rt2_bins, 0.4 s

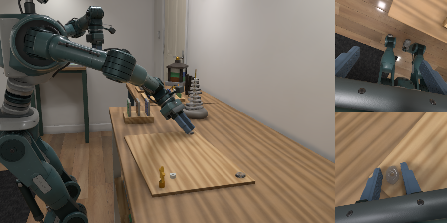R 545 -357 30, 48 -51 -71, -72 -69 0, 35. L 309 170 250, 0 0 -100, 0 -100 0, 110. Base. Camera 19 -1359 387, 39 89 -25, 92 -39 2

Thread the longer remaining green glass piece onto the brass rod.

0 128 128 123 128 128 128 174 128 128 128 128 128 128 0 128 128 128
